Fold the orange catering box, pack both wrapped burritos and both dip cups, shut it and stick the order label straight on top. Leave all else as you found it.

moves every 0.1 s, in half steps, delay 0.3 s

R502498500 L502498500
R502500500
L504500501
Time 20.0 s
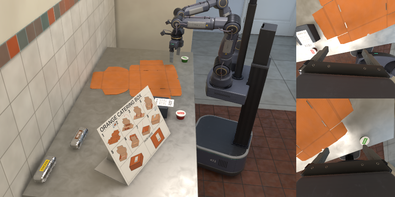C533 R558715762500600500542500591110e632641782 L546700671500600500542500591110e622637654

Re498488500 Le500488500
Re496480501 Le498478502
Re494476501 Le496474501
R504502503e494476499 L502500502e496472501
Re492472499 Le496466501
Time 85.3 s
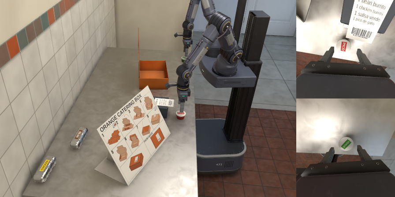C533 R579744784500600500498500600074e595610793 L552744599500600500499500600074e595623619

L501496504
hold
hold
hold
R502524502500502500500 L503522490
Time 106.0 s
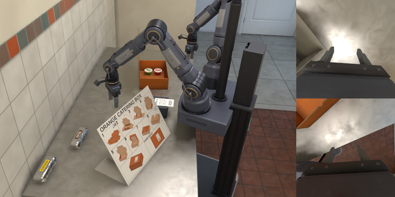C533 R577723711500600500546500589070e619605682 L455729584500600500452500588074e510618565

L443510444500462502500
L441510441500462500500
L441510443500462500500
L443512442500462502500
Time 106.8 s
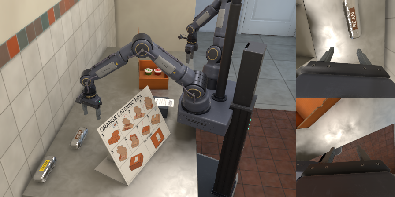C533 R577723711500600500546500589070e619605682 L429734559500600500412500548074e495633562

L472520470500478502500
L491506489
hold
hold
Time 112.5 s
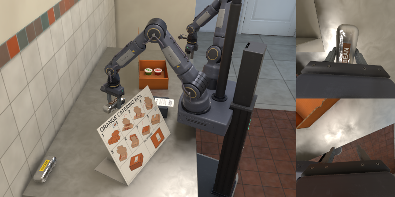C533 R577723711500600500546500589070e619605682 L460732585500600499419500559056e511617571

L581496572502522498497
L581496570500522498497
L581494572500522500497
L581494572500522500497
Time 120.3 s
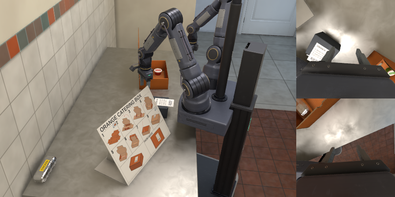C533 R577723711500600500546500589070e619605682 L499729628499600500455499589069e529610587

L410490449500480502500
L412492449500482502500
L414492450500482500500
L410492449500482500500
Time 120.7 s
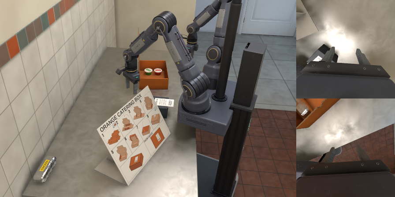C533 R577723711500600500546500589070e619605682 L477727616500600500441500581069e521613582

L418492454500482500500
L452496471
L484498488500496502500
hold
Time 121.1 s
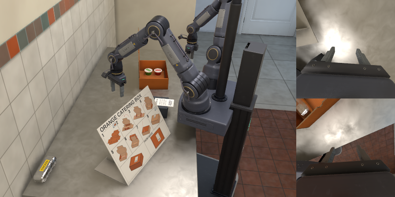C533 R577723711500600500546500589070e619605682 L458726605500600500431500572069e514617579

hold
hold
hold
L502500500
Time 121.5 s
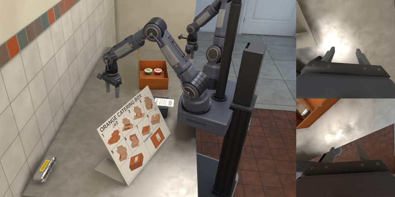C533 R577723711500600500546500589070e619605682 L454726603499600500428500570069e511619578

hold
hold
L502498500
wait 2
B499503499
B497512497
B494525495
B492537492
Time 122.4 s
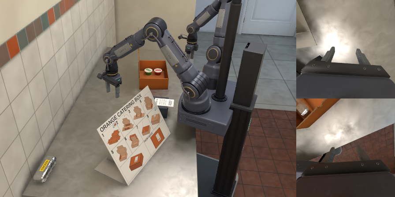C533 R577723711500600500546500589070e619605682 L454726603499600500428500570069e511619578

B489547490
B487555489
B486561487
B487561487
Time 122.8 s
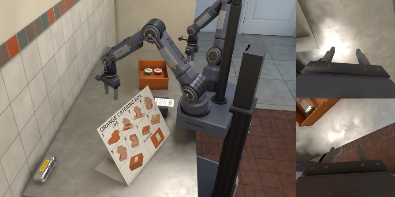C533 R576723702500600500547500588070e618605672 L451726596499600500429500571069e508619570

B487558488
B487555488
B489549489
B491540491
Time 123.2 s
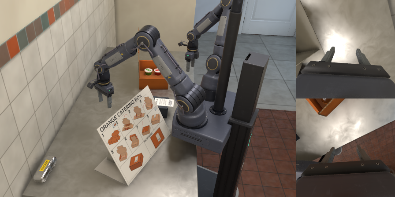C533 R573723677500600500550500587070e614605646 L445726576499600500432499573069e500619548

B494527494
B497514497
hold
hold
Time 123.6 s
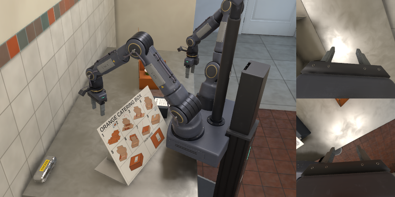C533 R570723657500600500553500585070e610605625 L438726560499600500434499575069e493619531

hold
hold
hold
hold
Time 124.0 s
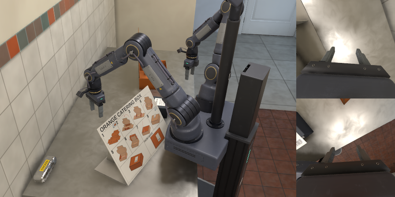C533 R569723654500600500553500585070e609605622 L437726558499600500435500576069e492619528

hold
L477504464502490502505
L453510431501480504500
L443512417503478505500
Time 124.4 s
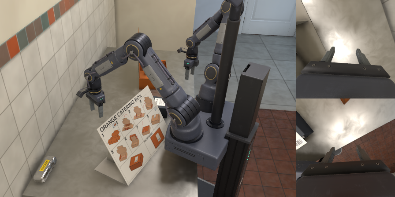C533 R569723654500600500553500585070e609605621 L437726558499600500435500576069e492619528

L443512417503478505500
L445512420501476504500
L445512420501476504500
L445512420503476505500
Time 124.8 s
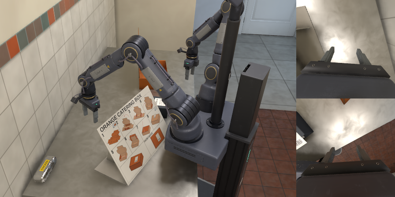C533 R569723654500600500553500585070e609605621 L429728546497600501427497568074e488621523

L443512417503478505500
L444510422501478504500
L445510418501476504500
L446512420503476505500
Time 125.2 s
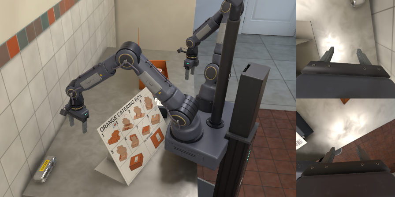C533 R569723654500600500553500585070e609605621 L416730529494600502416494553074e482625517

L446514422503478506500
L448516426501478504500
L451520431501480504500
L453526433501480504500
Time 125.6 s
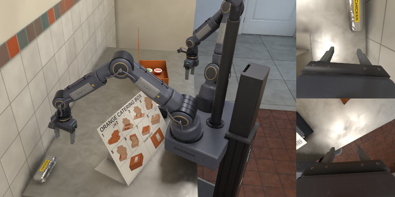C533 R569723654500600500553500585070e609605621 L404733511491600503408491538074e475632511

L460526438501482504500
L477516464501490504500
hold
hold
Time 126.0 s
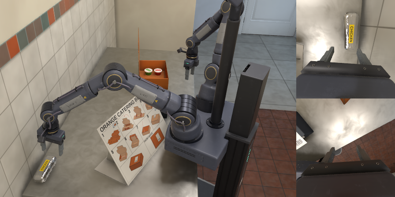C533 R569723654500600500553500585070e609605621 L393738495488599503403488522074e468643505

hold
hold
hold
L495522489500498500500
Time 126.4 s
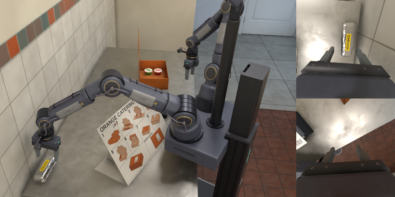C533 R569723654500600500553500585070e609605621 L389740491486599503403486518074e467647503

L486546482500496498500
L486562486500496498500
L490560497
L496550501
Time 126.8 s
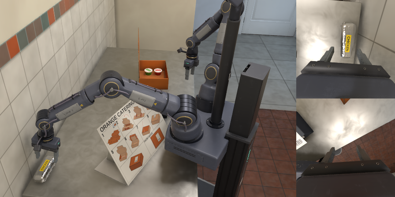C533 R569723654500600500553500585070e609605621 L389744490486599502402486517074e466649502

L496538501
L498522500
hold
hold
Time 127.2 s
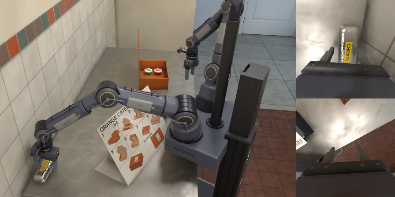C533 R569723654500600500553500585070e609605621 L386756489487599502402487516074e462660501

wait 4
L502496502
hold
hold
hold
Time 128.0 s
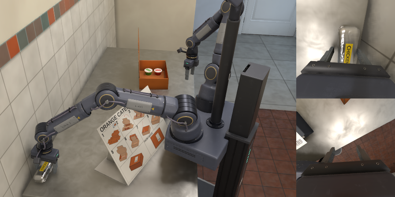C533 R569723654500600500553500585070e609605621 L386758489487599502402487516074e461662501

L502498498500500500497
L502498498500500500497
hold
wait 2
L502498500500500502497
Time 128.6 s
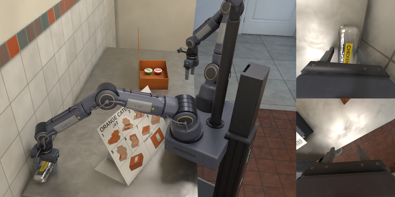C533 R569723654500600500553500585070e609605621 L386758489487599502402487516074e461662501

hold
L502496500500500500497
hold
L502498500500500500497
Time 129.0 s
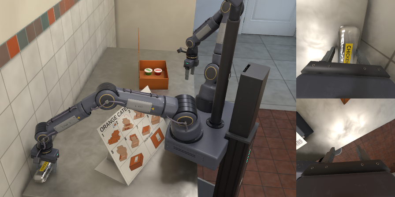C533 R569723654500600500553500585070e609605621 L386758489487599502402486516068e461662501

hold
L504498501500500500497
hold
L502498500500500500497
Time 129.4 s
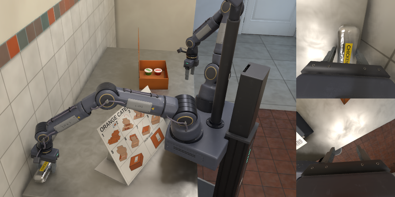C533 R569723654500600500553500585070e609605621 L386758489487599502402486516062e461662501

hold
L502498500500500500497
hold
L502498500500500500497
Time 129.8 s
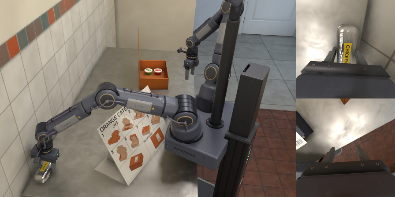C533 R569723654500600500553500585070e609605621 L386758489487599502402487516057e461662501

L504474499
L510432499
L517396506500502502497
L528394518500504500497
L539412538498510500500
L552436562498518500497
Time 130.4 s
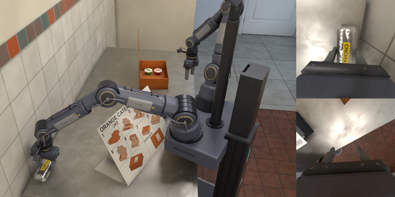C533 R569723654500600500553500585070e609605621 L387752489487599502402487516056e463657502

L562462577498522498497
L563480583498522498497
L563488587498524498497
L565490588498524498497
